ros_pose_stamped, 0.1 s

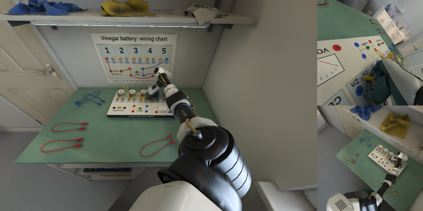R 496 -543 891, 11 -6 -99, 48 88 0, 11, tips 17 28 106, 18 66 107, 7 44 75, -10 40 66, -22 39 59. Base. Head -50 45. Camera 53 -69 1483, 44 -54 -72, -77 -64 1
pose: {position: {x: 0.4957, y: -0.5428, z: 0.8908}, orientation: {x: 0.245, y: 0.968, z: -0.014, w: 0.059}}
gripper: {position: 0.0113}
thumb: {thumb_x: 0.0174, thumb_y: 0.0284, thumb_z: 0.1063}
index: {index_x: 0.0179, index_y: 0.0656, index_z: 0.1075}
middle: {middle_x: 0.0067, middle_y: 0.0439, middle_z: 0.0746}
ring: {ring_x: -0.0097, ring_y: 0.0399, ring_z: 0.0659}
little: {little_x: -0.0216, little_y: 0.0391, little_z: 0.0592}
base: {forward: 0.0000, left: 0.0000, turn_left: 0.000}
head: {pan: -0.881, tilt: 0.785}

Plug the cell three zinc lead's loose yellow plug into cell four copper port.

pose: {position: {x: 0.4957, y: -0.5427, z: 0.8909}, orientation: {x: 0.245, y: 0.968, z: -0.015, w: 0.059}}
gripper: {position: 0.0040}
thumb: {thumb_x: 0.0173, thumb_y: 0.0334, thumb_z: 0.1063}
index: {index_x: 0.0179, index_y: 0.0606, index_z: 0.1075}
middle: {middle_x: 0.0067, middle_y: 0.0439, middle_z: 0.0747}
ring: {ring_x: -0.0097, ring_y: 0.0399, ring_z: 0.0658}
little: {little_x: -0.0214, little_y: 0.0391, little_z: 0.0592}
base: {forward: 0.0001, left: 0.0000, turn_left: 0.000}
